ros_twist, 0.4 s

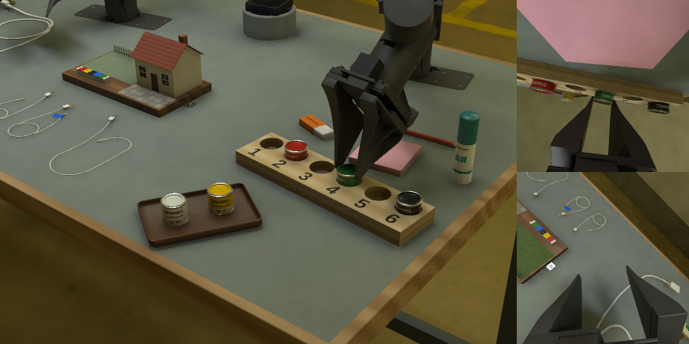R 304 -306 909, 70 13 -70, 57 -69 44, 75. L 447 353 840, 73 -22 -64, 28 96 0, 31. Camera 1257 674 1367, -74 -42 -53, -48 88 -2

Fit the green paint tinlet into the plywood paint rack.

right_twist: {linear: {x: 0.000, y: 0.000, z: 0.000}, angular: {x: 0.00, y: 0.00, z: 0.00}}
right_gripper: {position: 0.075}
left_twist: {linear: {x: -0.002, y: -0.001, z: -0.004}, angular: {x: 0.00, y: -0.01, z: 0.00}}
left_gripper: {position: 0.043}
